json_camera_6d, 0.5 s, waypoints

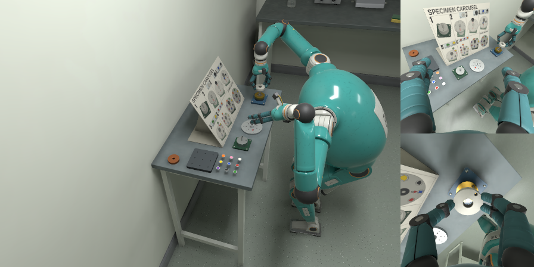R 335 -267 1807, 10 73 68, 93 -31 20, 46, tips 0 -31 145, 12 32 146, -12 32 146. L 271 -92 1324, -37 -9 92, 83 -48 28, 126, tips 0 75 145, 12 -74 147, -12 -74 147. Base. Camera 1143, -8 -74 -67
{"right": {"position": [0.335, -0.267, 1.807], "rotation": [-0.351, -0.612, 0.709, 0.931, -0.307, 0.196], "gripper": 0.046, "thumb": [0.000, -0.031, 0.145], "index": [0.012, 0.032, 0.146], "middle": [-0.012, 0.032, 0.146]}, "left": {"position": [0.271, -0.092, 1.324], "rotation": [-0.417, -0.872, -0.256, 0.830, -0.480, 0.285], "gripper": 0.126, "thumb": [0.000, 0.075, 0.145], "index": [0.012, -0.074, 0.147], "middle": [-0.012, -0.074, 0.147]}, "base": [0.000, 0.000, 0.000]}

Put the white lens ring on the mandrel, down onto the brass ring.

{"right": {"position": [0.336, -0.258, 1.814], "rotation": [-0.358, -0.612, 0.705, 0.928, -0.314, 0.200], "gripper": 0.032, "thumb": [0.000, -0.005, 0.136], "index": [0.012, 0.010, 0.140], "middle": [-0.012, 0.009, 0.140]}, "left": {"position": [0.271, -0.092, 1.324], "rotation": [-0.416, -0.872, -0.257, 0.830, -0.480, 0.285], "gripper": 0.126, "thumb": [0.000, 0.075, 0.145], "index": [0.012, -0.074, 0.147], "middle": [-0.012, -0.074, 0.147]}, "base": [0.000, 0.000, 0.000]}
